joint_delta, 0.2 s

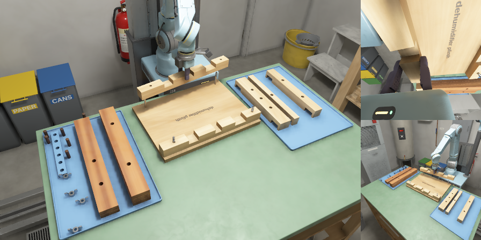R joints -15 4 -28 134 -9 49 53, 367 -63 137, 1 1 -100, 99 14 1, 37. Torso joints 487. Base. Camera 1235 -483 821, -66 30 -69, 41 91 0

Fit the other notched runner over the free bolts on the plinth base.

R520505484508502487501463 B500500500
